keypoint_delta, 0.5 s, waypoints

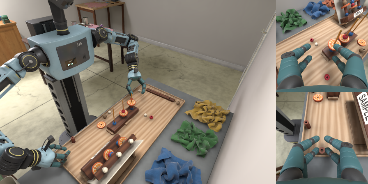R -319 684 388, 39 75 53, 81 0 -59, 11, tips 19 -14 131, 19 13 131, -19 15 131, -19 -15 132. L 11 610 754, 19 62 -76, -97 0 -24, 56, tips 19 36 131, 19 -36 131, -19 -36 131, -19 37 131. Base. Camera 736, 2 63 78, 100 -2 0

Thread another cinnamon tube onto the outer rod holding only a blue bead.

R565435559497499502504499497t500501499i500500500m500495499r500504498 L612506538520511505522511528t500500500i500500500m500499500r500500500 B500500500
